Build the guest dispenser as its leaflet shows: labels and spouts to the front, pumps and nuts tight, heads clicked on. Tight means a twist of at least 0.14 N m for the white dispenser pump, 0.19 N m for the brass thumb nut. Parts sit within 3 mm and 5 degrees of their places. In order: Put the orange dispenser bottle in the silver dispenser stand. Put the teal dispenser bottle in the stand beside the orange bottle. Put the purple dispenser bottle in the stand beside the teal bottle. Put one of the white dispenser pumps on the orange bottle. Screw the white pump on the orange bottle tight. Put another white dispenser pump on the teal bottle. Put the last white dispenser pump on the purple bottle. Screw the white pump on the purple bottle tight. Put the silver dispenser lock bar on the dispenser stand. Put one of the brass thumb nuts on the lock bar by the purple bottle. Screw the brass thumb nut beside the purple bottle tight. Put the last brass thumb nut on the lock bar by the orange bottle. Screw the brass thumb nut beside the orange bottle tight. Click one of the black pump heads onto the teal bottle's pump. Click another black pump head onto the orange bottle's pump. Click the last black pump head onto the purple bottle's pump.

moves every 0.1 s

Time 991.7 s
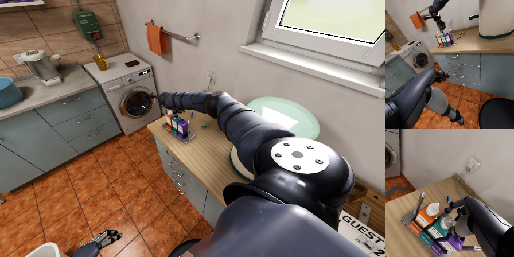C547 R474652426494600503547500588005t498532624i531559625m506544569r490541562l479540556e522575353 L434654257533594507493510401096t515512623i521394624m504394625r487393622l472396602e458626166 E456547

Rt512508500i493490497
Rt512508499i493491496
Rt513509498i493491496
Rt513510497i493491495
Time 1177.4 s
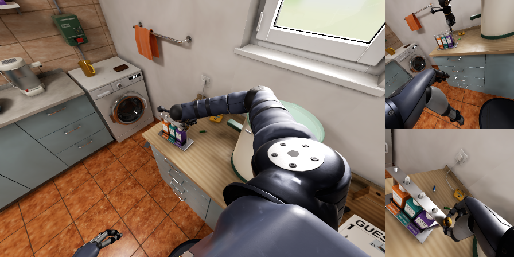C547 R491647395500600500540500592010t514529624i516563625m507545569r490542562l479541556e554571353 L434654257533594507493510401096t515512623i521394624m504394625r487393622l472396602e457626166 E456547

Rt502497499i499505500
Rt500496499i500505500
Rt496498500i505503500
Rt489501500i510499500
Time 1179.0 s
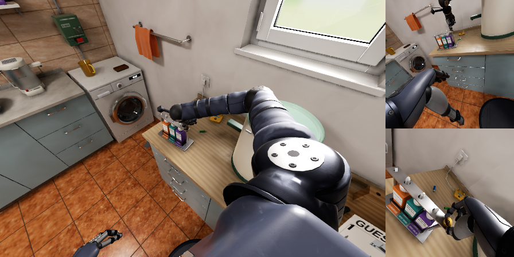C547 R491647395500600500540500592008t507531624i522561625m507545569r490542562l479541556e555571353 L434654257533594507493510401096t515512623i521394624m504394625r487393622l472396602e457626166 E456547

Ri495491497
Rt510512497
Rt504501499i497501499
Rt502498499i499504499
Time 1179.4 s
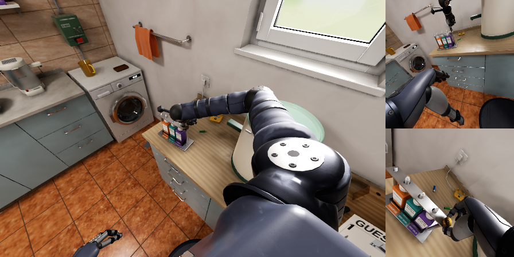C547 R491647395500600500540500592011t515529625i516563625m507545569r490542562l479541556e554571353 L434654257533594507493510401096t515512623i521394624m504394625r487393622l472396602e457626166 E456547

Rt501496499i499505500
Rt498498499i502504500
Rt492500500i508501500
Rt486504500i513496500
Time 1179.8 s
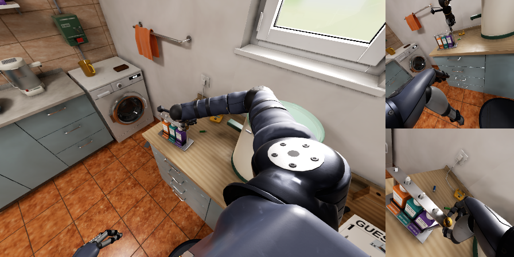C547 R491647395500600500540500592016t514525623i517568624m507545569r490542562l479541556e555571353 L434654257533594507493510401096t515512623i521394624m504394625r487393622l472396602e457626166 E456547

Rt486507500i513493500
Rt493508500i507493500
Rt501509500i499491499
Rt507511499i494489497
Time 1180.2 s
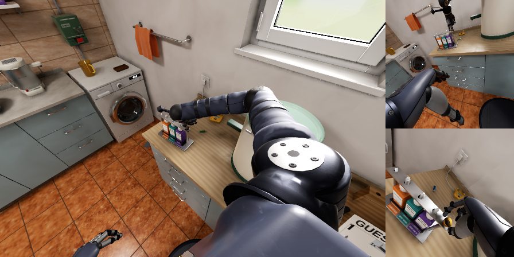C547 R491647395500600500540500592004t500534624i530560624m507545569r490542562l479541556e554571353 L434654257533594507493510401096t515512623i521394624m504394625r487393622l472396602e457626166 E456547

Rt509511499i494489497
Rt510507499i496493498
Rt510507499i496494498
Rt510507498i495494497
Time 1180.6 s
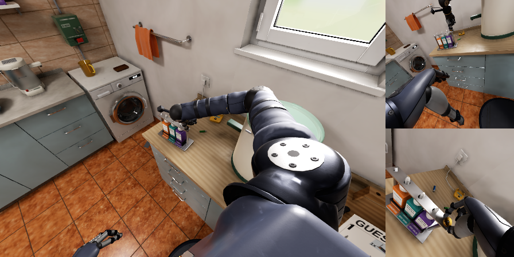C547 R491647395500600500540500592003t503534624i527558625m507545569r490542562l479541556e554571353 L434654257533594507493510401096t515512623i521394624m504394625r487393622l472396602e457626166 E456547

Rt511507498i494494497
Rt511508498i494493497
Rt512509497i495492497
Rt511511497i495492497
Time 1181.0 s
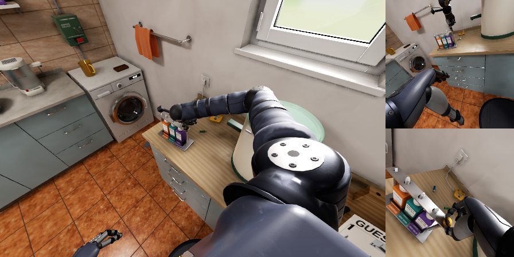C547 R491647395500600500540500592009t509530624i520562625m507545569r490542562l479541556e555571353 L434654257533594507493510401096t515512623i521394624m504394625r487393622l472396602e457626166 E456547

Rt511512497i496491497
hold
Rt504499499i498503500
Rt501496499i499505500
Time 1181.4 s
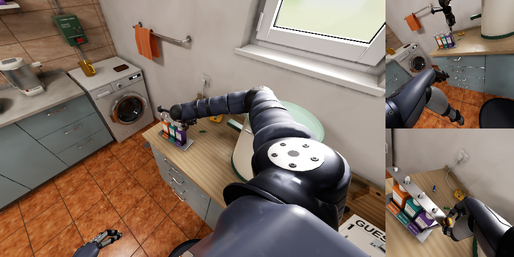C547 R491647395500600500540500592012t515528624i515565625m507545569r490542562l479541556e554571353 L434654257533594507493510401096t515512623i521394624m504394625r487393622l472396602e457626166 E456547

Rt499496499i501505500
Rt494499500i506502500
Rt488503500i511498500
Rt485506500i513494500
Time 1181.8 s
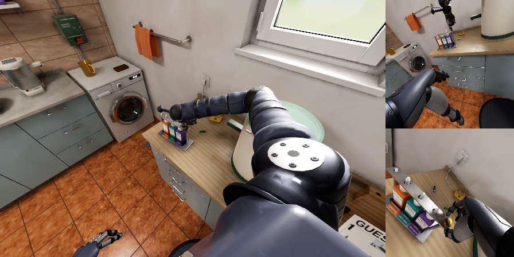C547 R491647395500600500540500592014t506527624i524567625m507545569r490542562l479541556e554571353 L434654257533594507493510401096t515512623i521394624m504394625r487393622l472396602e457626166 E456547

Rt490508500i510493500
Rt498508500i503492499
Rt505510499i496490498
Rt509511499i493489497
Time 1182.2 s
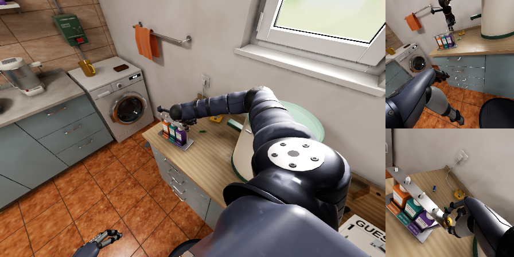C547 R491647395500600500540500592002t501535624i529558624m507545569r490542562l479541556e554571353 L434654257533594507493510401096t515512623i521394624m504394625r487393622l472396602e457626166 E456547

Rt510508500i495493498
Rt510507499
Rt510507498i496494497
Rt511507498i495494497
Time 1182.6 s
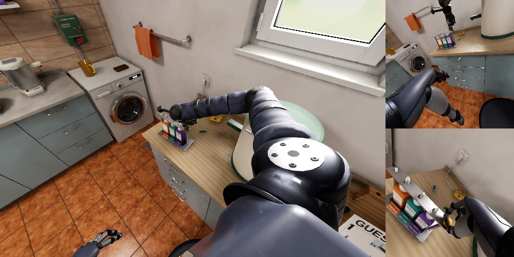C547 R491647395500600500540500592004t504533624i526559625m507545569r490542562l479541556e554571353 L434654257533594507493510401096t515512623i521394624m504394625r487393622l472396602e457626166 E456547

Rt511508497i494493496
Rt512509497i494493497
Rt511510497i494492497
Rt511511497i495491497
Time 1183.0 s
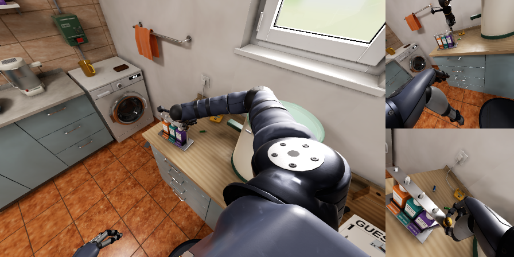C547 R491647395500600500540500592010t510529624i519563625m507545569r490542562l479541556e554571353 L434654257533594507493510401096t515512623i521394624m504394625r487393622l472396602e457626166 E456547

hold
Rt504500500i498502500
Rt501497499i499505500
Rt500496499i499505500
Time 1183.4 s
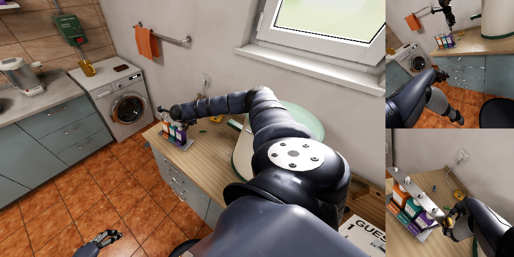C547 R491647395500600500540500592014t515527624i516566625m507545569r490542562l479541556e555571353 L434654257533594507493510401096t515512623i521394624m504394625r487393622l472396602e457626166 E456547

Rt497498500i503503500
Rt491501500i509500500
Rt486505500i513496500
Rt487507500i512493500
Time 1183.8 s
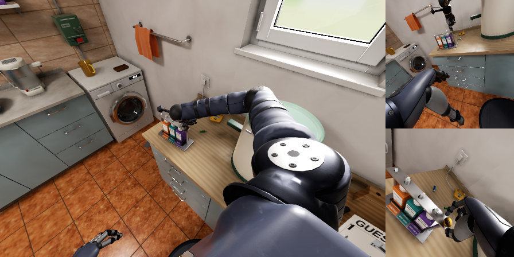C547 R491647395500600500540500592014t506527624i524567625m507545569r490542562l479541556e554571353 L434654257533594507493510401096t515512623i521394624m504394625r487393622l472396602e457626166 E456547

Rt494508500i506492500
Rt503510499i499491498
Rt508512499i494489497
Rt510508499
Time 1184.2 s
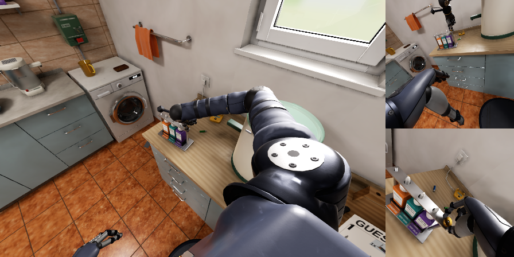C547 R491647395500600500540500592002t502535624i528558624m507545569r490542562l479541556e554571353 L434654257533594507493510401096t515512623i521394624m504394625r487393622l472396602e457626166 E456547

Ri495493498
Rt510507499
Rt510507498i495493497
Rt511507498i494493497
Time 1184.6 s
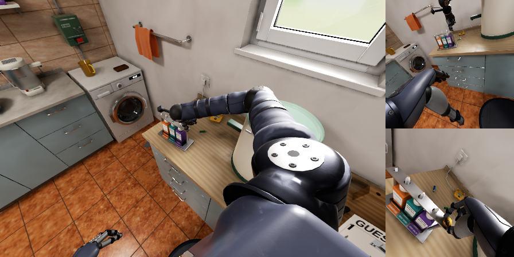C547 R491647395500600500540500592004t504533624i526559625m507545569r490542562l479541556e554571353 L434654257533594507493510401096t515512623i521394624m504394625r487393622l472396602e457626166 E456547

Rt512508497i494493496
Rt512509497i494493497
Rt511511497i495492497
Rt510512497i496491497
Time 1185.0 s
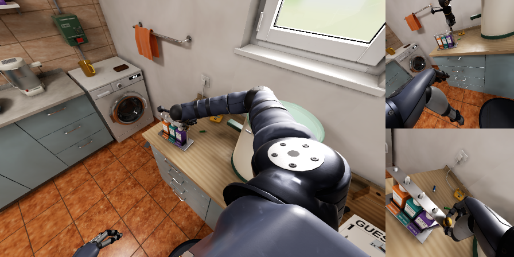C547 R491647395500600500540500592010t513529624i517563625m507545569r490542562l479541556e554571353 L434654257533594507493510401096t515512623i521394624m504394625r487393622l472396602e457626166 E456547

Rt505501500i497501500
Rt502498499i499503500
Rt501496499i500505500
Rt499497499i502504499
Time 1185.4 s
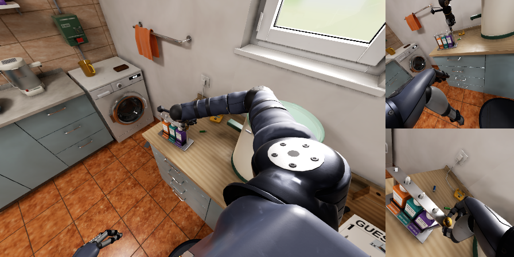C547 R491647395500600500540500592015t515526624i516567625m507545569r490542562l479541556e555571353 L434654257533594507493510401096t515512623i521394624m504394625r487393622l472396602e457626166 E456547

Rt493499500i507502500
Rt487503500i512497500
Rt486507500i513494500
Rt491508500i508493500
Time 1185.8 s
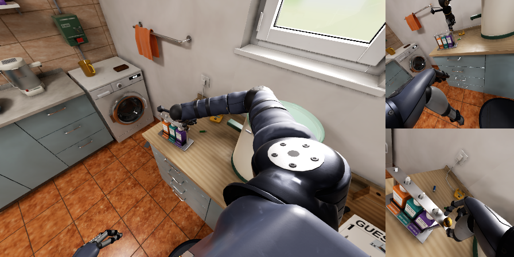C547 R491647396500600500540500592010t501529624i530564625m507545569r490542562l479541556e554571353 L434654257533594507493510401096t515512623i521394624m504394625r487393622l472396602e457626166 E456547

Rt499509500i501492499
Rt506511499i495489498
Rt509511499i494489497
Rt510507499i495493498
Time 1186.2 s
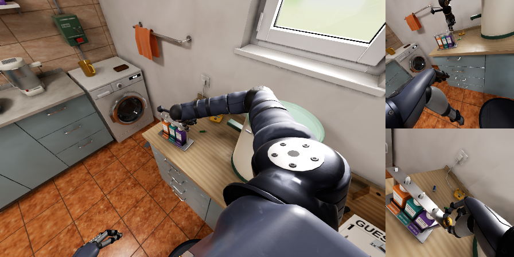C547 R491647395500600500540500592002t502535624i528558624m507545569r490542562l479541556e554571353 L434654257533594507493510401096t515512623i521394624m504394625r487393622l472396602e457626166 E456547

hold
Rt510507498i495494497
Rt511507498i495494497
Rt511508498i494493497
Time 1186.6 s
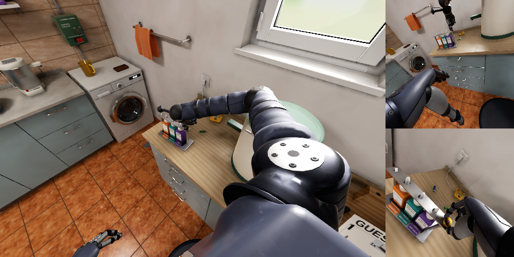C547 R491647395500600500540500592006t505532624i524561625m507545569r490542562l479541556e554571353 L434654257533594507493510401096t515512623i521394624m504394625r487393622l472396602e457626166 E456547

Rt511509497i494493497
Rt512510497i495492497
Ri496491497
hold
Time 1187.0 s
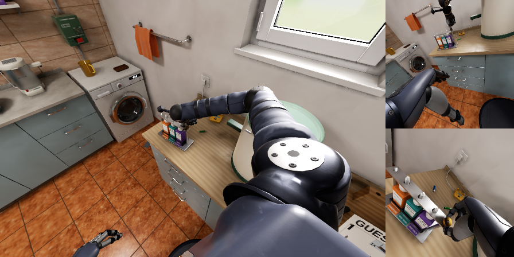C547 R491647395500600500540500592010t514529624i517563625m507545569r490542562l479541556e554571353 L434654257533594507493510401096t515512623i521394624m504394625r487393622l472396602e457626166 E456547

Rt503500499i498502500
Rt501497499i499505500
Rt500496500i500505500
Rt495498500i504503500
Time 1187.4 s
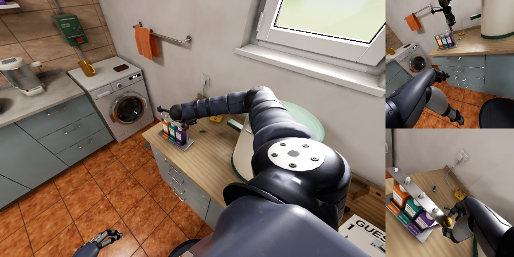C547 R491647395500600500540500592016t515526624i516568625m507545569r490542562l479541556e555571353 L434654257533594507493510401096t515512623i521394624m504394625r487393622l472396602e457626166 E456547

Rt489501500i510499500
Rt486506500i514495500
Rt488507500i511493500
Rt496509500i504492499
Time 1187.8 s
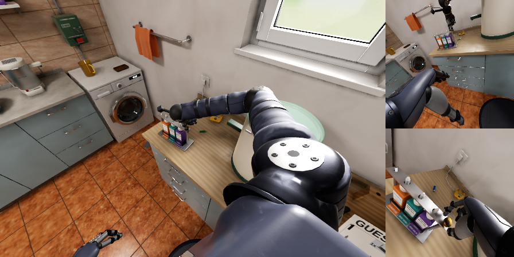C547 R491647395500600500540500592008t499531624i531562625m507545569r490542562l479541556e554571353 L434654257533594507493510401096t515512623i521394624m504394625r487393622l472396602e457626166 E456547

Rt504510499i497490498
Rt509512498i494489497
Rt511508499
Rt510507499i495493498
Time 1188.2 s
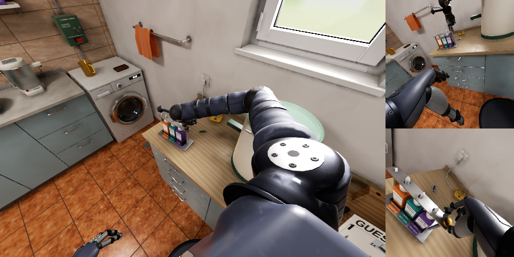C547 R491647395500600500540500592002t503534624i528558624m507545569r490542562l479541556e554571353 L434654257533594507493510401096t515512623i521394624m504394625r487393622l472396602e457626166 E456547

Rt510507499i495494497
Rt510507498i494494497
Rt511508498i494493497
Rt512509497i495493497
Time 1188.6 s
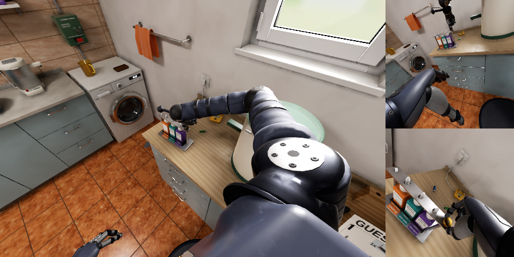C547 R491647395500600500540500592007t505531624i523561625m507545569r490542562l479541556e555571353 L434654257533594507493510401096t515512623i521394624m504394625r487393622l472396602e457626166 E456547

Rt512510497i495492497
Ri495491497
Rt510512497
Rt503500499i497501500
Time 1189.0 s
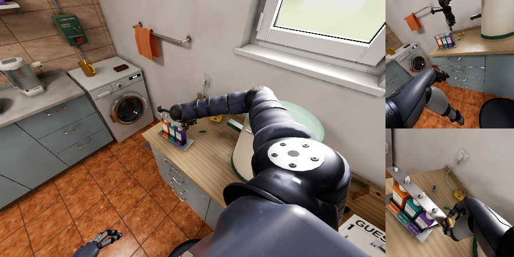C547 R491647395500600500540500592010t515529625i516563625m507545569r490542562l479541556e554571353 L434654257533594507493510401096t515512623i521394624m504394625r487393622l472396602e457626166 E456547

Rt501498499i499504500
Rt501496499i500505499
Rt498498500i503504500
Rt492500500i508501500
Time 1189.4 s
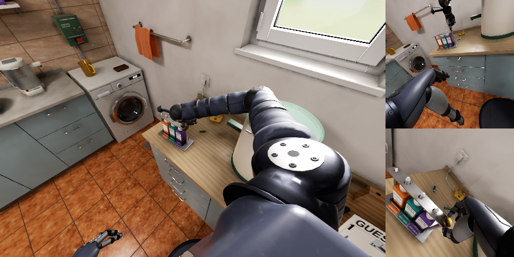C547 R491647395500600500540500592017t514525624i517568625m507545569r490542562l479541556e555571353 L434654257533594507493510401096t515512623i521394624m504394625r487393622l472396602e457626166 E456547

Rt487504500i513496500
Rt487507500i513493500
Rt492508500i507493500
Rt500509500i499492499
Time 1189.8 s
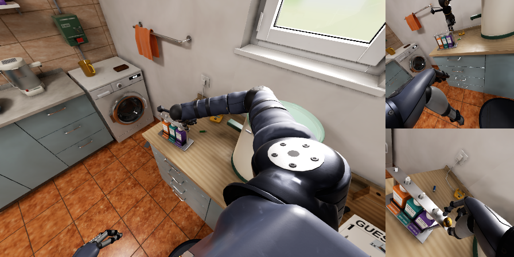C547 R491647395500600500540500592006t500533624i531561625m507545569r490542562l479541556e554571353 L434654257533594507493510401096t515512623i521394624m504394625r487393622l472396602e457626166 E456547

Rt507511499i494489497
Rt509511498i494489497
Rt510507499i496493498
Rt510507499i496493498
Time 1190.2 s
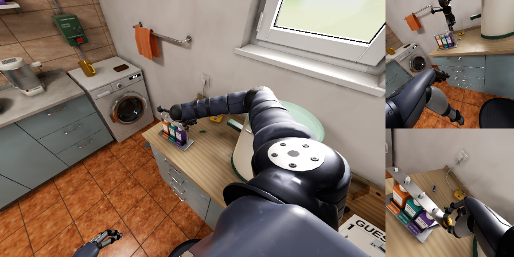C547 R491647395500600500540500592002t502535624i528558625m507545569r490542562l479541556e554571353 L434654257533594507493510401096t515512623i521394624m504394625r487393622l472396602e457626166 E456547

Rt510507498i495493497
Rt511507498i494494497
Rt512508497i494493496
Rt512509497i494493496
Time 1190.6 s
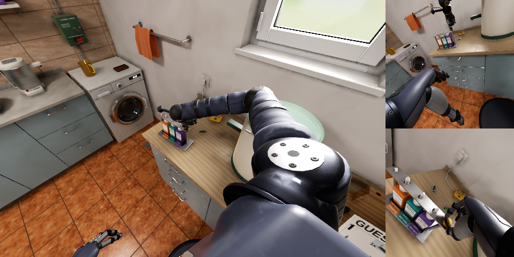C547 R491647395500600500540500592008t507530624i522562625m507545569r490542562l479541556e555571353 L434654257533594507493510401096t515512623i521394624m504394625r487393622l472396602e457626166 E456547

Rt511511497i495492497
Rt510512497i496491497
R499500500
Rt502499499i498503500
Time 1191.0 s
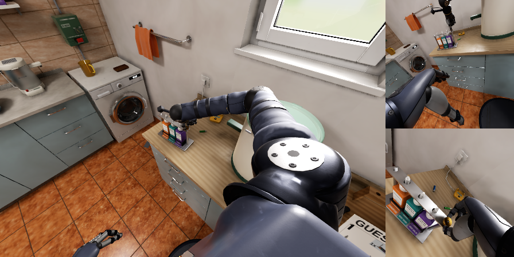C547 R491647395500600500540500592010t514529624i516563624m507545569r490542562l479541556e554571353 L434654257533594507493510401096t515512623i521394624m504394625r487393622l472396602e457626166 E456547

Rt501496499i499505500
Rt500496499i501505500
Rt495498500i506502500
Rt489502500i512498500
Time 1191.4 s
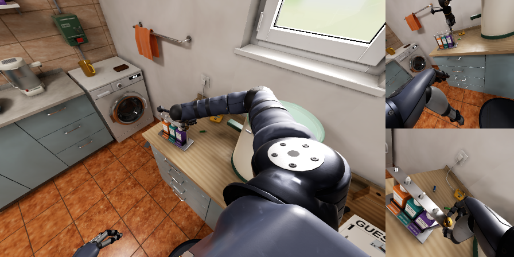C547 R491647395500600500540500592017t512525624i519568625m507545569r490542562l479541556e554571353 L434654257533594507493510401096t515512623i521394624m504394625r487393622l472396602e457626166 E456547

Rt486506500i514494500
Rt490508500i510493500
Rt497509500i502492499
Rt505511499i496490498
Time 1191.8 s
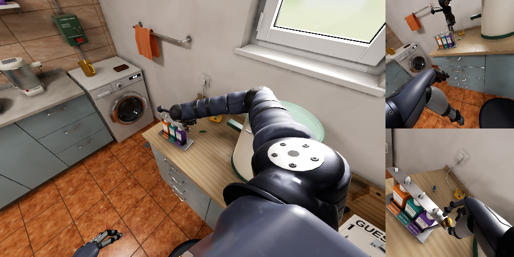C547 R491647396500600500540500592005t500533624i531561624m507545569r490542562l479541556e554571353 L434654257533594507493510401096t515512623i521394624m504394625r487393622l472396602e457626166 E456547

Rt509511499i493489497
Rt510507499i495493498
hold
Rt510507499i495493498
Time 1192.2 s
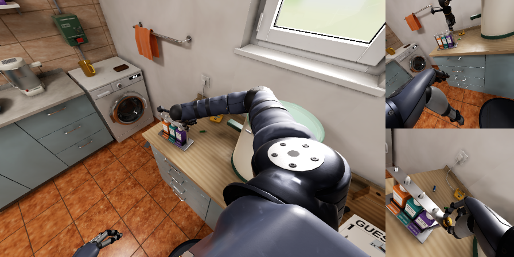C547 R491647395500600500540500592003t503534624i527558624m507545569r490542562l479541556e554571353 L434654257533594507493510401096t515512623i521394624m504394625r487393622l472396602e457626166 E456547

Rt511507498i495494497
Rt511508498i494494497
Rt512509497i494493496
Rt511510497i494492497
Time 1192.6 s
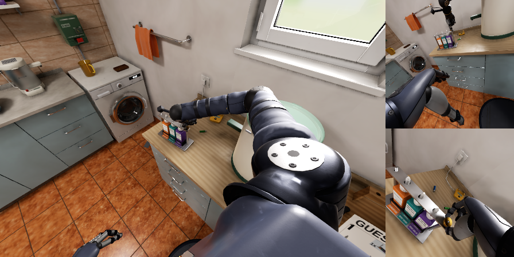C547 R491647395500600500540500592008t507530624i522562625m507545569r490542562l479541556e554571353 L434654257533594507493510401096t515512623i521394624m504394625r487393622l472396602e457626166 E456547

Rt511511497
Ri498490497
Rt505500500i497502500
Rt504497500i498505500
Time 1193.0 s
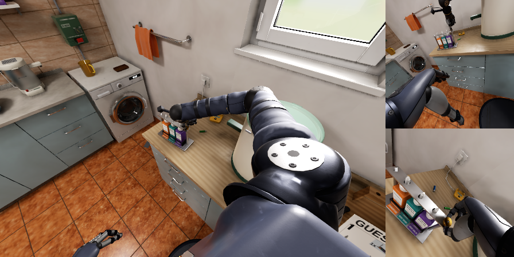C547 R491647395500600500540500592012t513528624i516565625m507545569r490542562l479541556e554571353 L434654257533594507493510401096t515512623i521394624m504394625r487393622l472396602e457626166 E456547

Rt503496500i499505500
Rt498498499i504503500
Rt490501499i509500500
Rt486505500i513495500
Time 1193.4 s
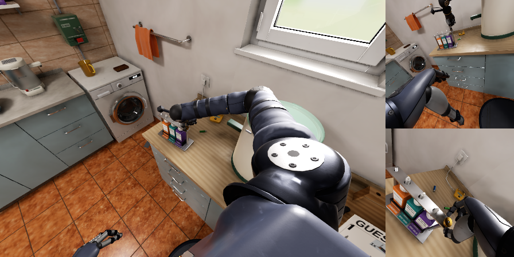C547 R491647395500600500540500592015t508526624i522568625m507545569r490542562l479541556e554571353 L434654257533594507493510401096t515512623i521394624m504394625r487393622l472396602e457626166 E456547

Rt487507500i512493500
Rt495508500i506492499
Rt503510499i499491498
Rt508511499i494489497
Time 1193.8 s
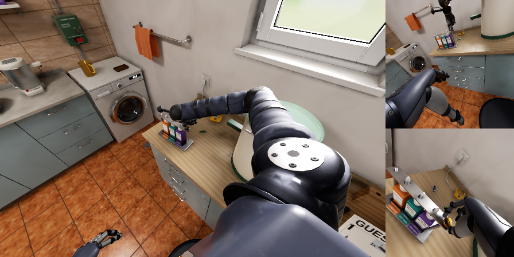C547 R491647395500600500540500592002t501535624i529557624m507545569r490542562l479541556e554571353 L434654257533594507493510401096t515512623i521394624m504394625r487393622l472396602e457626166 E456547

Rt510508500i494492498
hold
Rt510507499i496494498
Rt511507498i495494497
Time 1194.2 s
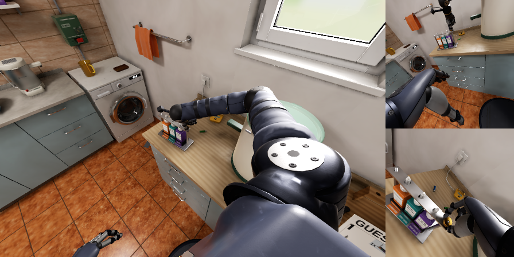C547 R491647395500600500540500592002t503534624i527558624m507545569r490542562l479541556e554571353 L434654257533594507493510401096t515512623i521394624m504394625r487393622l472396602e457626166 E456547

Rt512507498i494494497
Rt513507497i494494497
Rt513509497i494493497
Rt513510497i495492497
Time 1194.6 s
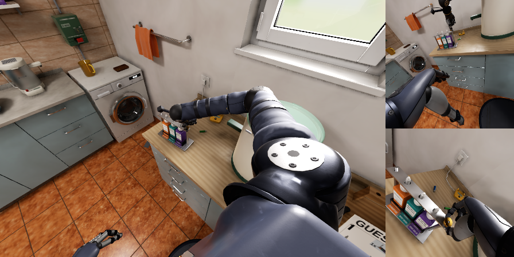C547 R491647395500600500540500592008t507531624i520562625m507545569r490542562l479541556e555571353 L434654257533594507493510401096t515512623i521394624m504394625r487393622l472396602e457626166 E456547

Rt512511497i496492497
Rt509511497
Rt508507498i499495498
Rt507499500i498503500
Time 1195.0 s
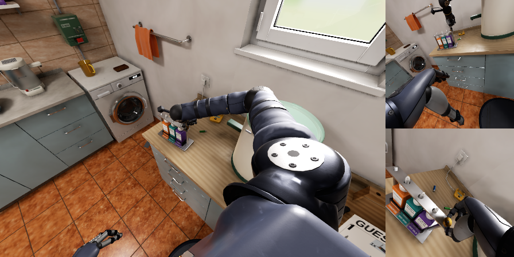C547 R491647395500600500540500592010t510529623i516563624m507545569r490542562l479541556e554571353 L434654257533594507493510401096t515512623i521394624m504394625r487393622l472396602e457626166 E456547

Rt507495500i499506500
Rt505496500
hold
hold
